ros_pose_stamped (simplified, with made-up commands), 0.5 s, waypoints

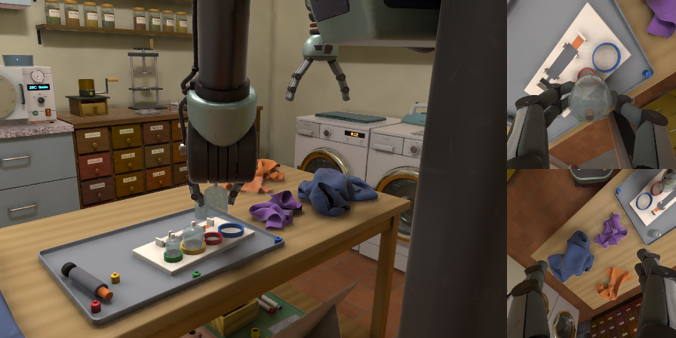R 642 -27 341, 0 0 -100, 0 100 0, 126, tips 0 -75 146, 12 74 147, -12 74 147. L 482 240 122, 0 0 -100, -11 -99 0, 47, tips 0 32 145, 12 -32 146, -12 -33 146. Base. Camera -372 261 429, 96 -12 -27, -12 -99 2
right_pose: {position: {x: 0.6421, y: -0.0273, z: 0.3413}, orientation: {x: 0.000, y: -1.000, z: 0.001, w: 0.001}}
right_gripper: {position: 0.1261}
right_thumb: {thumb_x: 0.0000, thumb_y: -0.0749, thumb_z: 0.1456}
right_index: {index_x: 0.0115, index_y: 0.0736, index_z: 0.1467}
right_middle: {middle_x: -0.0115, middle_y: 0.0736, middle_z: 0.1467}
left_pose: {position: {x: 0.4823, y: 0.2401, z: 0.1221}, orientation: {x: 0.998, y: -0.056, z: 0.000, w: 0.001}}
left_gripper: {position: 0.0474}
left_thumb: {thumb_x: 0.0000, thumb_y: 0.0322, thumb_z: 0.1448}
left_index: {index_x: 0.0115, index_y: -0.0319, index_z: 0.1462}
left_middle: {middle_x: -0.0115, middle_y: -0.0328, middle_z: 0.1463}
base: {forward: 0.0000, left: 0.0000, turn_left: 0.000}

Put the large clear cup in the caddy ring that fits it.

right_pose: {position: {x: 0.6420, y: -0.0272, z: 0.3415}, orientation: {x: 0.000, y: -1.000, z: 0.002, w: 0.000}}
left_pose: {position: {x: 0.5251, y: 0.2021, z: 0.0704}, orientation: {x: 0.998, y: -0.056, z: -0.001, w: -0.003}}
left_gripper: {position: 0.0326}
left_thumb: {thumb_x: 0.0000, thumb_y: 0.0153, thumb_z: 0.1402}
left_index: {index_x: 0.0115, index_y: -0.0187, index_z: 0.1436}
left_middle: {middle_x: -0.0115, middle_y: -0.0198, middle_z: 0.1437}
base: {forward: -0.0004, left: -0.0002, turn_left: 0.000}
